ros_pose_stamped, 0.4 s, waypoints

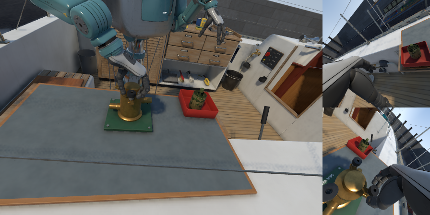R 412 -379 173, -1 -2 -100, 76 65 -2, 34, tips 15 22 124, 24 71 126, 7 71 125. L 369 179 285, 0 0 -100, -100 0 0, 96, tips 15 12 123, 21 -106 124, 4 -106 125. Base. Camera 720 -654 464, -43 65 -63, 73 66 19
right_pose: {position: {x: 0.4119, y: -0.3786, z: 0.1731}, orientation: {x: -0.418, y: -0.909, z: 0.011, w: 0.000}}
right_gripper: {position: 0.0342}
right_thumb: {thumb_x: 0.0150, thumb_y: 0.0222, thumb_z: 0.1241}
right_index: {index_x: 0.0241, index_y: 0.0714, index_z: 0.1257}
right_middle: {middle_x: 0.0066, middle_y: 0.0713, middle_z: 0.1251}
left_pose: {position: {x: 0.3685, y: 0.1789, z: 0.2848}, orientation: {x: -0.707, y: 0.707, z: 0.000, w: 0.000}}
left_gripper: {position: 0.0960}
left_thumb: {thumb_x: 0.0151, thumb_y: 0.0120, thumb_z: 0.1231}
left_index: {index_x: 0.0212, index_y: -0.1057, index_z: 0.1242}
left_middle: {middle_x: 0.0041, middle_y: -0.1062, middle_z: 0.1253}
base: {forward: 0.0000, left: 0.0000, turn_left: 0.000}

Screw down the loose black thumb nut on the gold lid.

right_pose: {position: {x: 0.4138, y: -0.3780, z: 0.1740}, orientation: {x: 0.006, y: -1.000, z: 0.004, w: 0.000}}
right_gripper: {position: 0.0340}
right_thumb: {thumb_x: 0.0153, thumb_y: 0.0223, thumb_z: 0.1242}
right_index: {index_x: 0.0241, index_y: 0.0715, index_z: 0.1257}
right_middle: {middle_x: 0.0066, middle_y: 0.0706, middle_z: 0.1251}
left_pose: {position: {x: 0.3686, y: 0.1790, z: 0.2847}, orientation: {x: -0.707, y: 0.707, z: 0.000, w: 0.000}}
base: {forward: 0.0006, left: -0.0002, turn_left: 0.001}
